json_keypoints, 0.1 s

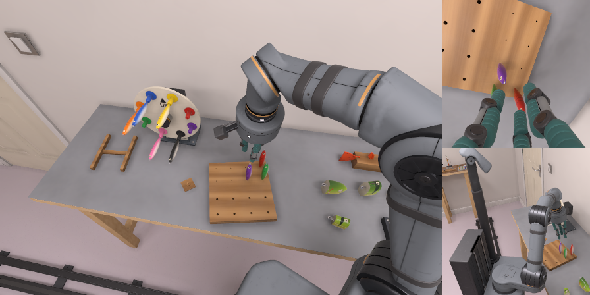R 358 337 172, 19 8 -98, -8 99 6, 29. Base. Camera 2 209 669, 51 33 -79, 55 -84 0
{"arm": {"points": [335.7, 328.2, 289.9, 360.2, 313.1, 170.9, 356.2, 361.6, 173.9]}, "base": [0.0, 0.0, 0.000]}

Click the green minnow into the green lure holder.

{"arm": {"points": [367.7, 304.5, 281.6, 375.6, 281.7, 161.6, 371.8, 330.3, 162.0]}, "base": [0.0, 0.1, -0.001]}
